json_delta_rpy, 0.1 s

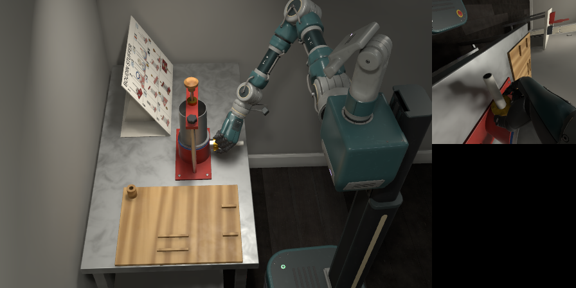R 382 -331 56, 62 -20 -75, 7 98 -20, 28, tips 15 17 125, 16 77 126, 6 44 68, -10 40 60, -21 40 55. Base. Camera 517 887 1428, -7 -66 -75, -99 11 0

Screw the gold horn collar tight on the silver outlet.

{"arm": {"position": {"x": 0.2, "y": 0.1, "z": -0.5}, "rotation": {"roll": 2.4, "pitch": -0.3, "yaw": -0.1}, "grip": 0.14, "middle": {"middle_x": 0.0, "middle_y": 0.0, "middle_z": -1.5}, "ring": {"ring_x": 0.1, "ring_y": 0.4, "ring_z": -1.3}}}
